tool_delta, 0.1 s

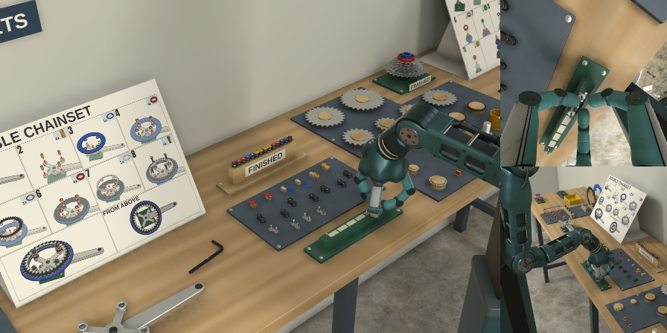R 240 819 1039, 0 100 0, 60 0 -80, 16, tips 0 -16 137, 14 8 136, -14 8 136. Base. Camera 843, -2 56 83, 100 3 0

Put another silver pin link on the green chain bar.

R500500496500500500507t500496499i503502500m497502500 B500500500
